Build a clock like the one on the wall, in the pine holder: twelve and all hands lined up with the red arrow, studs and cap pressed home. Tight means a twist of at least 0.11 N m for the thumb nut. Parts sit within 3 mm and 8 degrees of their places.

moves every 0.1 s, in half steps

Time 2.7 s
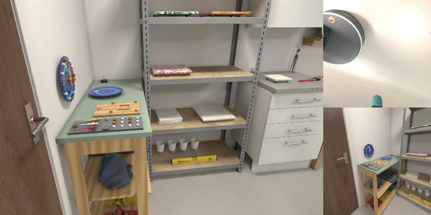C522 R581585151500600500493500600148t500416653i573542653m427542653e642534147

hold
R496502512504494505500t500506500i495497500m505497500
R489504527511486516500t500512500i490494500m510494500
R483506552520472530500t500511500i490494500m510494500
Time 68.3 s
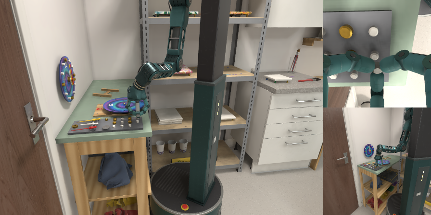C522 R473605488500600499591500458008t500488635i511506636m490506636e520550540

R493486621501544498500t500506496i491495494m508495494
R493488618503544500500
R492488612503542500500
R492492602503538500500
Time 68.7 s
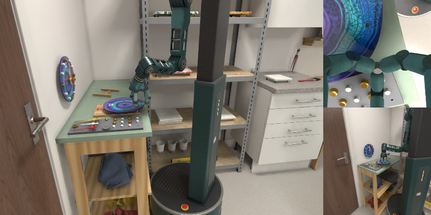C522 R472602514500600499572499431008t500488635i511506636m490506636e526552554

R495506569503524500500
R499518532502510501500
R500514510502504501500
R500506500
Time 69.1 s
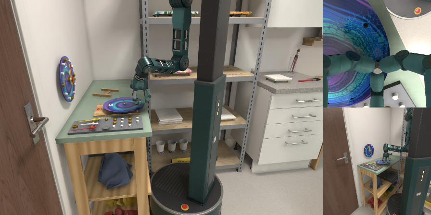C522 R471604524500600500563500423008t500488635i511506636m490506636e529552557

hold
hold
R500506497
R500512497
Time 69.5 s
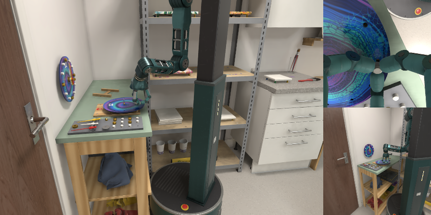C522 R471605524500600500563500422008t500488635i511506636m490506636e529552557

R500514497
R500514497
hold
R500502500i491494493m508495494
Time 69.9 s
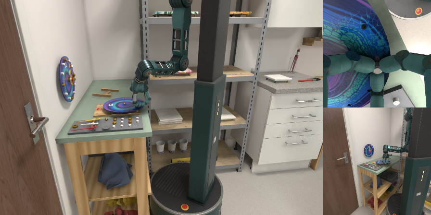C522 R471608523500600500563500423008t500488635i511506636m490506636e528552557

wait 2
Rt500503498i495497497m504497497
R500502500t500501500i499500500m501500500
Rt500499500i501500500m499500500
Rt500498500i502501500m499501500
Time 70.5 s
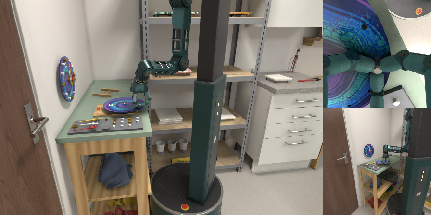C522 R471608523500600500563500423010t500487636i512507636m489506636e528552557

Rt500497500m498501500
R500500500t500497500i502501500m497501500
R500492500t500492500i507504500m492505500
R500482500500498500500
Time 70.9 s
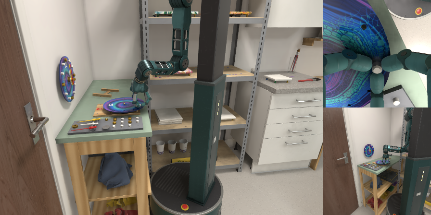C522 R471607523500600500563500423017t500482636i514508636m486508636e528552557

R501474496
R501468486500496500500
R500470447500484500500t500499501
R502478408500472500500
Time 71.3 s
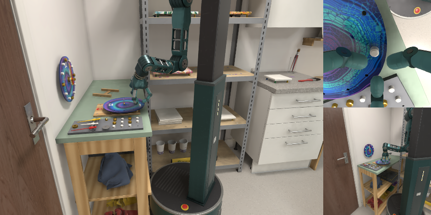C522 R471601518499600500568500427029t500477636i520511636m480511636e526552554

R503494387501466498500
R504512380500464500500
R503530387498466499500
R502540401498470499500
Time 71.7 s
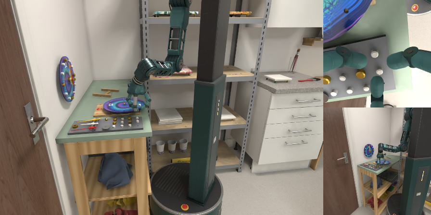C522 R472603493500600501585501447030t500477637i520511636m480512636e519550541

R502542438497480500500
R501536473497490500500
R499522494
hold
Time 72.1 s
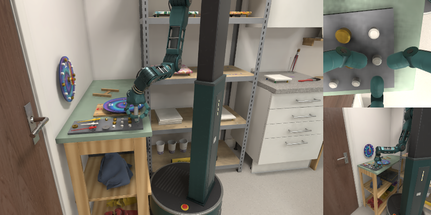C522 R472610484500600501589500455030t500477637i520511636m480512636e517549535

R500502503
hold
R500502500t500504500i498499501m502499501
R500510500t500506500i496498501m504498501
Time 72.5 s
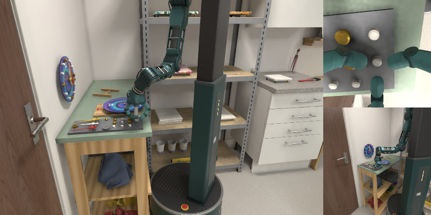C522 R472611484500600500589500455030t500477637i520511636m480512636e517549535

R502518501
R502516501t500504500i495497500m505497500
R500512500t500504500i495497500m505497500
R500506500t500504500i495497500m505497500
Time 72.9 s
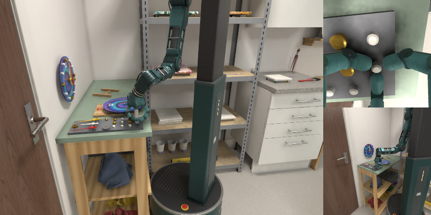C522 R473614484500600500589500455017t500484637i514508637m485508637e517549535

Rt500504500i495497500m505497500
Rt500504500i495497500m505497500
Rt500500499i499499499m501499499
Rt500502497i495497496m505497496
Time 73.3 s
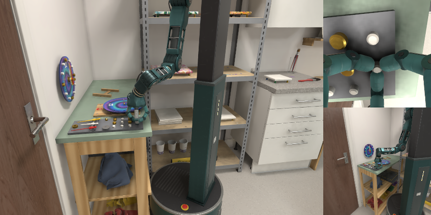C522 R473614484500600500589500455010t500487637i511506638m488507638e517549535

R499500502t500505495i492495493m508495493
R499482502t500508495i490494492m511494492
R500462507500502500500t500507496
R497452538500508500500
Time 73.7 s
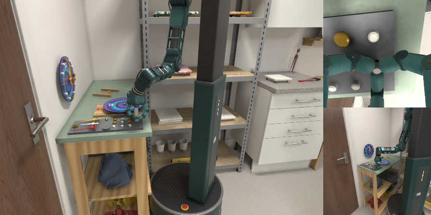C522 R472610485500600500589500455008t500488636i510506636m489506636e518549536

R493452572500514500500
R491460601500518500500
R490468616500522500500
R489476620500522500500
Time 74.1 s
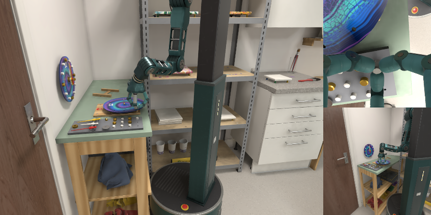C522 R471601505500600499582500443008t500488636i510506636m489506636e523551549

R488484622503522500500
R488494622503524500500
R488502622502524501500
R490510618502522501500
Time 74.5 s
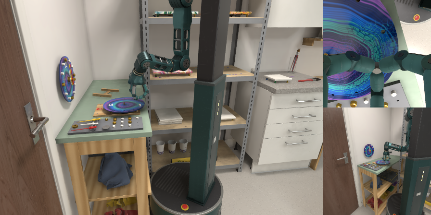C522 R468599532500600499571499430008t500488636i510506636m489506636e532552560

R492516607502520501500
R494524571502512501500
R495528534502506501500
R497518510
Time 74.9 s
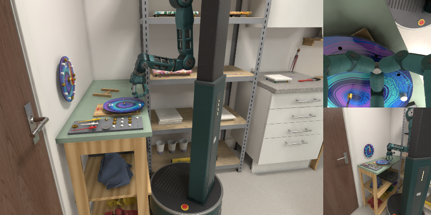C522 R467604548500600499563499423008t500488636i510506636m489506636e538551561

hold
R498502499
hold
hold
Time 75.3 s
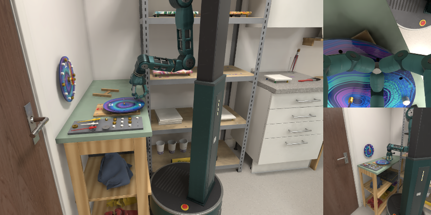C522 R467605548500600500563500423008t500488636i510506636m489506636e539551561

R500506500
R501512498501500498500
R501514498
R500514500
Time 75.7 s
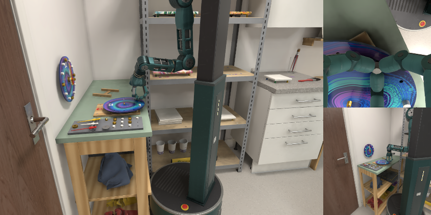C522 R467607548500600500563500423008t500488636i510506636m489506636e538551561

hold
hold
R500500500
hold
Rt500504498i493495495m507495495
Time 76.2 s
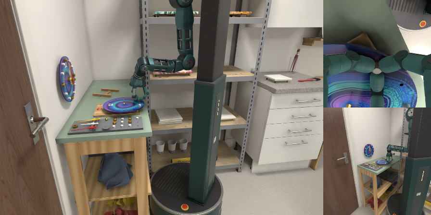C522 R467608548500600500563500423008t500487636i510506636m489506636e538551561

Rt500501499i497498498m503498498
R500502500t500499500i501500500m499500500
Rt500499500i501501500
Rt500498500i502501500m498501500
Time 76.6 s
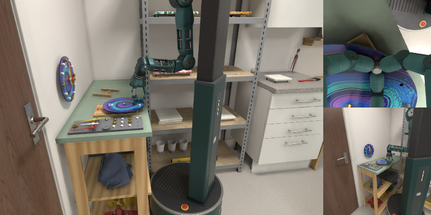C522 R467608548500600500563500423011t500486636i512507636m488507636e538551561

Rt500498500i502501500m498501500
R500500500t500494500i506503500m494503500
R500492500t500492500i508504500m491505500
R500484500
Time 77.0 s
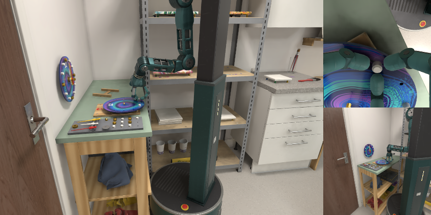C522 R467607548500600500563500423025t500479636i517510636m482510636e538551561

R500476497m496502500
R500468490500496500500
R502460461500488500500
R505456428500480500500
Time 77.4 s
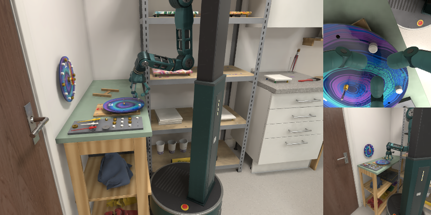C522 R467599542500600500568500427030t500477636i520512636m480512636e537551561

R508460408500474500500
R508468398500472500500
R508488390498470499500
R508508390498470499500
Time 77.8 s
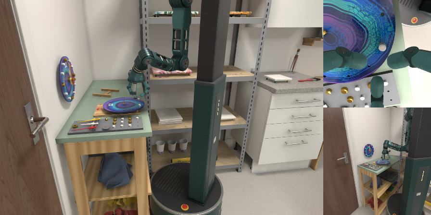C522 R469594519500600501582501443030t500477636i520512636m480512636e529552557

R507528395498472499500
R506544399498472499500
R506554409498474499500
R506556426497480500500
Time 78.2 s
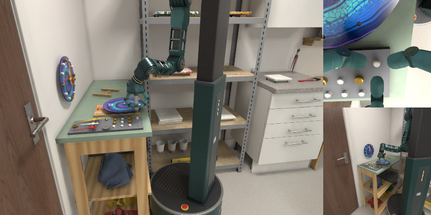C522 R471604498500600501592500461030t500477636i520512636m480512636e522551548

R502548454497488500500
R502538481498494499500
R501520496
hold
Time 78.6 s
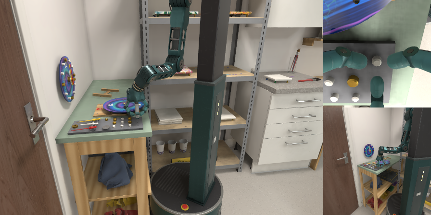C522 R471611494500600500594500465030t500477636i520512636m480512636e521551544

hold
R499510502499500502500t500503500i498499500m502499500
R500520500t500505500i496498500m504498500
R500518500
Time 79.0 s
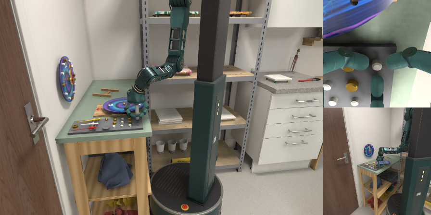C522 R471613494500600500594500465026t500479636i519511636m481511636e521551545

R500512500t500504500i496498500m504498500
Ri496498500m504498500
Rt500503500i496498500m504498500
Rt500503500i496498500m504498500
